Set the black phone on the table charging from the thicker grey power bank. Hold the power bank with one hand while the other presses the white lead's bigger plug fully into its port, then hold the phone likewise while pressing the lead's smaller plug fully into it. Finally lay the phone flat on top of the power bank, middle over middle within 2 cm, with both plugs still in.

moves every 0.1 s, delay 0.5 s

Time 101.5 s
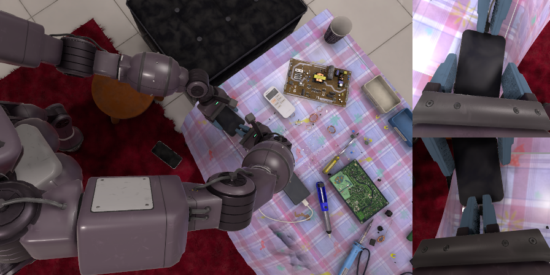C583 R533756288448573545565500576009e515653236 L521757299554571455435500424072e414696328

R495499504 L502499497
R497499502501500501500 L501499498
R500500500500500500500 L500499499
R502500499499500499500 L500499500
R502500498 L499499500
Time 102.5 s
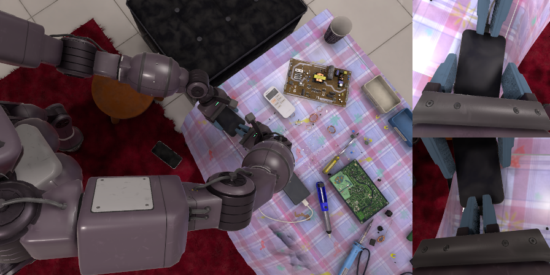C583 R533756288448573544565500576009e515653237 L521757298554571455436500423072e414696328

hold
hold
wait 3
R500498500 L500501500
R503490497 L500505500
R506481495500501500540 L500509500
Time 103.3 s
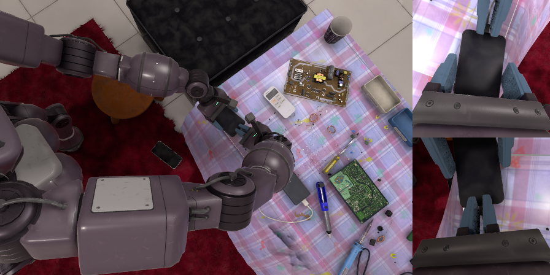C583 R533756288447573544565501576009e515653237 L521757298554571455436500423072e414696328

R505481497500507500540e507478489 L500510500
R501487500500513500540 L500509500
R499495503500517500531 L500507501
R499498504500518500500 L500504500500500500522
R498500505500519500500 L500502500
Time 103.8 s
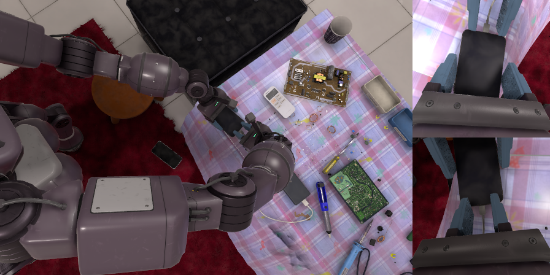C583 R534754288448573544565501576030e516652236 L521758298554571455436500423072e414696327

R498500505500520500500
R498501505500520500500
R499501504500519500500
R499501504500519500500
R499500504500519500500
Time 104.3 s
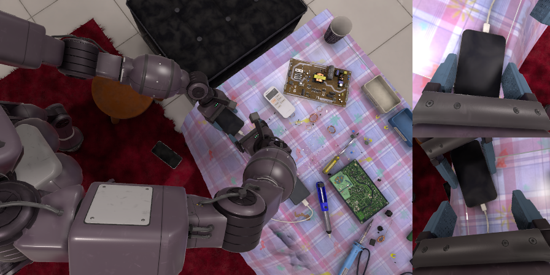C583 R535749288461573556582500557090e518643227 L521762298554571455436500423072e417694326

R498501504500519500500
R498500503500519500500 L500499499
R498501504500520500500 L499490500
R499500504500520500500 L496479503
R498500504500519500500 L486476513500499500500e471521521
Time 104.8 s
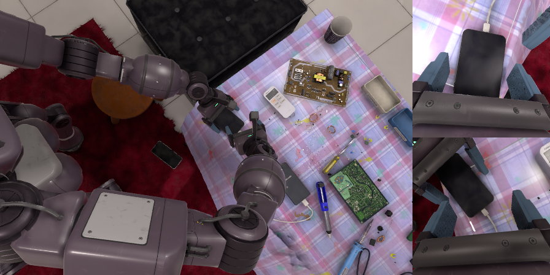C583 R534749291481573566596500528090e518643220 L520762299554571455436500423094e417694326

R499500503500518499500 L474479524500498500500
R498501503500518499500 L464481531
R499500503500519500500e478534477 L461479533499498500500
R499500503500520500500 L459479535499498500500
R499501502500520500500 L459480536499498500500
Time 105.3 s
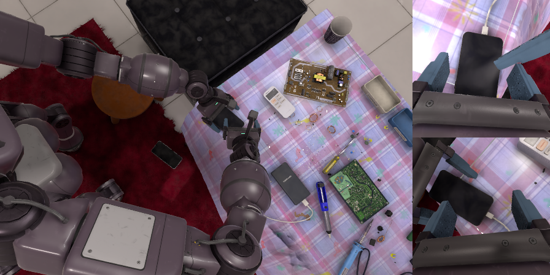C583 R533749293507573568599501489090e513651206 L519756300554571455436500423094e410699330

R499500503501520499500 L459480536500498500500e457511526
R499500503501520499500 L460480535500498500500e459507526
R498500502500519500500 L460480535e460504524
R498500502500519500500 L462481533499499500500e463502521
R498501502500519499500 L468484528499498500500e469500518
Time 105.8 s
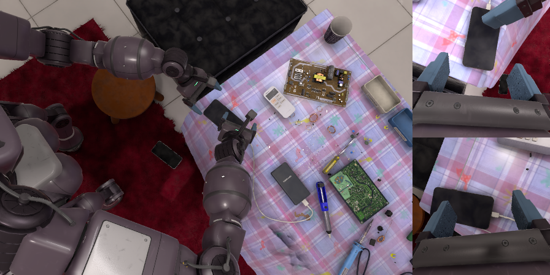C583 R532750294530574561590500456090e503667196 L500745316556571457439500421094e386711343

R497502502500520499500 L475488522
R498500502500520500500 L484491515
R497501502500519500500 L490496508
R497501502500519500500 L496498504
R496501502500519500500
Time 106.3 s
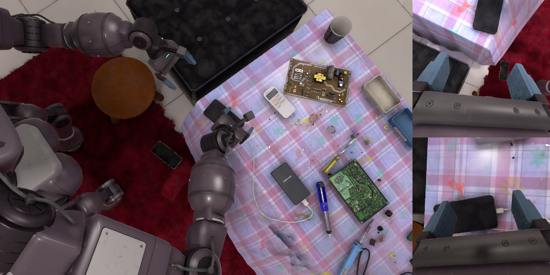C583 R531750295547574548571500430090e496677196 L481736332557571459441500419094e369713353

R497500501500519500500
R497500501500519500500
R497500501500520500500
R497501502500520500500
R496501501499519500500
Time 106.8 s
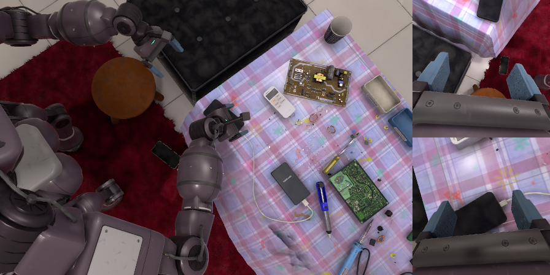C583 R530751295562573527539500408090e488690203 L473732339558570459442500418094e361712357

R496501501499519500500
R496501501500520500500
R496500501500520499500
R496500501500519499500
R495501501500519500500
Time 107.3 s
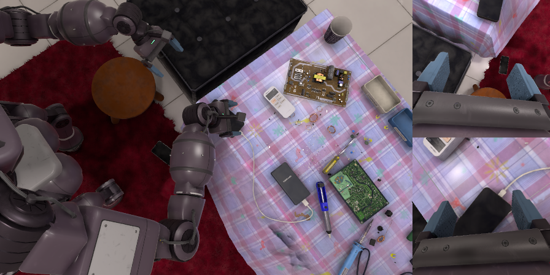C583 R528751296568573503505500400090e483698212 L473732339558570459442500418094e361712357

R495501501500519500500
R495500501500519500500
R495500501500518500500
R496500502500516500500
R496501501499513500500
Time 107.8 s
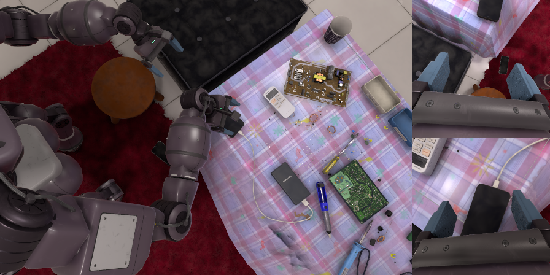C583 R526751296565573479470500405090e478703223 L473732339558570459442500418094e361712357

R497501500499509500500
R498500500500506500500
hold
hold
hold
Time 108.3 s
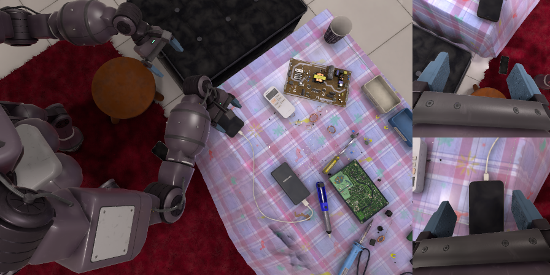C583 R523751297555573460441500419090e474705234 L473732339558570459442500418094e361712357

R500511500
R500522500500501501500
R499524500
R500519501
R500513500
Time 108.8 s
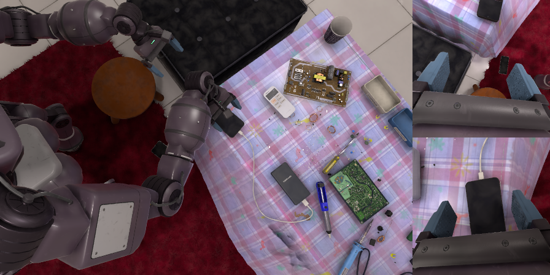C583 R522751297552573456435500424090e474705235 L473732339558570459442500418094e361712357

R500508500
hold
R499501500
hold
R500501500500500500471
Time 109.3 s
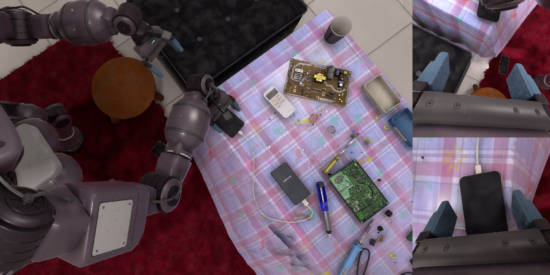C583 R522760297551573455435499424090e472706238 L473732339558570459442500418094e361712357

hold
hold
hold
hold
hold
R499495499
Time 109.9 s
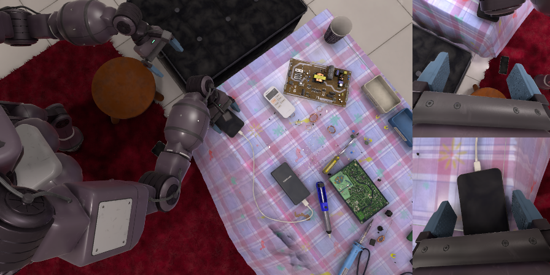C583 R522762297551573455435500424090e471706238 L473732339558570459442500418094e361712357

R499485499
R507479493500502500500
R517480482500505500500
R527487470500507500500
R532492464500509500500
R535496460500510500500
